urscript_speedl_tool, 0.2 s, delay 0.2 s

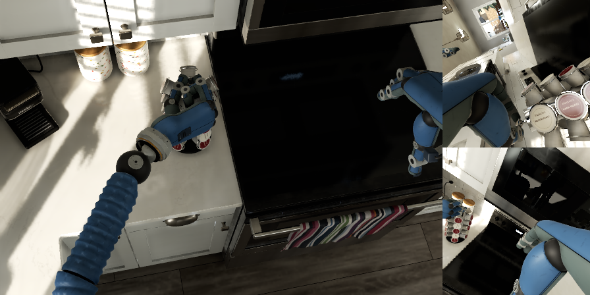R 468 1031 503, 0 100 0, -20 0 98, 154, tips 26 -17 196, 37 167 199, 7 168 200, -22 168 194. L 5 1257 734, -5 17 98, -100 5 -6, 1, tips 25 -55 197, 29 -94 200, 11 -70 103, -19 -67 91. Camera 1603, 6 92 40, 100 -7 0

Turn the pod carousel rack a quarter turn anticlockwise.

speedl(in_tool([0.001, 0.002, 0.001, 0.00, 0.00, 0.00]), a=5) # right
rq_move(0) # right
set_thumb([0.000, 0.000, 0.000]) # right
set_index([0.000, 0.000, 0.000]) # right
set_middle([0.000, 0.000, 0.000]) # right
set_ring([0.000, 0.000, 0.000]) # right
speedl(in_tool([-0.002, -0.003, 0.005, -0.66, -0.02, -0.13]), a=5) # left
rq_move(255) # left
set_thumb([0.000, 0.000, 0.000]) # left
set_index([0.000, 0.000, 0.000]) # left
set_middle([0.000, 0.000, 0.000]) # left
set_ring([0.000, 0.000, 0.000]) # left
